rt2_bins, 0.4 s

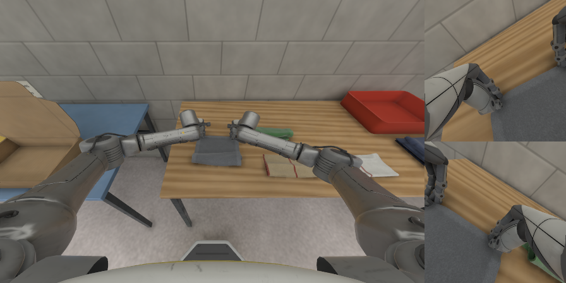R 727 -122 18, -3 14 -99, 100 3 -3, 0, tips 17 39 135, 25 52 135, 6 56 136, -11 51 131. L 740 59 18, -4 -14 -99, -100 4 3, 1, tips 16 -35 134, 25 -53 135, 7 -53 136, -11 -55 131. Base. Head 0 49. Camera 133 0 644, 66 0 -75, 0 -100 0

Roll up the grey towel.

0 128 128 128 128 128 128 255 131 154 114 124 114 121 128 121 124 128 128 128 128 128 128 128 128 128 255 132 97 114 124 141 121 127 133 123 128 129 128 128 128 128 128 128
